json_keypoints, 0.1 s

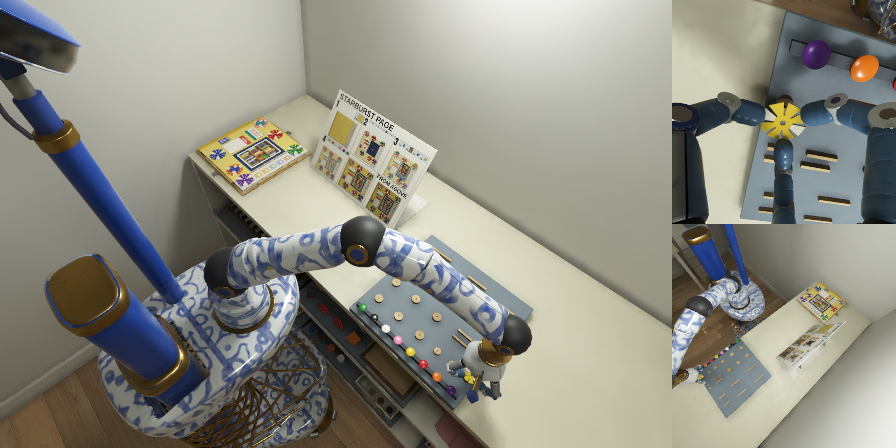R 352 -515 54, -1 0 -100, 27 96 0, 33, tips 0 -26 132, 21 12 132, -21 12 133. Base. Camera -66 -482 983, 42 45 -79, 72 -69 0
{"arm": {"points": [352.8, -514.5, 174.2, 344.7, -540.3, 54.3, 359.2, -488.8, 54.1], "thumb": [0.0, -25.8, 132.3], "index": [21.2, 11.5, 132.2], "middle": [-21.3, 11.7, 132.6]}, "base": [0.0, 0.0, 0.000]}

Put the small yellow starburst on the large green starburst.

{"arm": {"points": [352.7, -514.5, 173.9, 345.0, -538.5, 54.0, 358.6, -490.4, 53.9], "thumb": [0.0, -25.7, 132.2], "index": [19.0, 10.6, 131.1], "middle": [-19.5, 10.7, 131.0]}, "base": [0.0, 7.2, 0.000]}
